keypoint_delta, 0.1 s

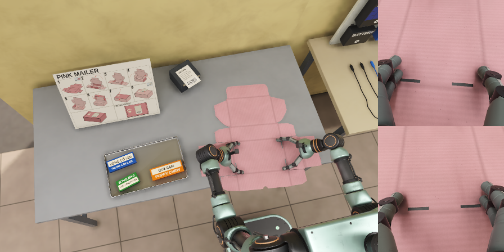R 449 1365 415, -70 71 -1, -8 -7 99, 119, tips 0 -68 145, 12 67 147, -12 68 146. L 240 1365 394, 68 72 14, 14 6 -99, 117, tips 0 66 146, 12 -67 147, -12 -68 146. Base. Camera 2185, 1 93 38, 100 -1 0

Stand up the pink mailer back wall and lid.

R503500489511502487494502494t500499500i500500500m500499501 L506502468507500506492497512t500503500i500500500m500501500 B500500500
